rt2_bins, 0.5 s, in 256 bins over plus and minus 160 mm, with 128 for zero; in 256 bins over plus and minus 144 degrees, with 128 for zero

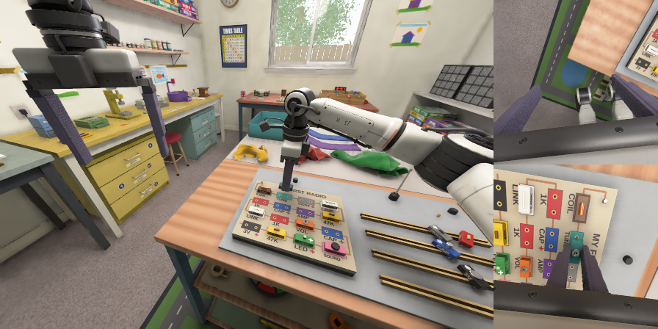R 542 -241 85, 0 0 -100, 85 -53 0, 19. L 487 147 277, 0 0 -100, 0 -100 0, 128. Base. Camera 157 -20 428, 83 -19 -53, -22 -97 0

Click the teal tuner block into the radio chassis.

0 128 128 111 128 128 128 255 128 128 128 128 128 128 0 128 128 128
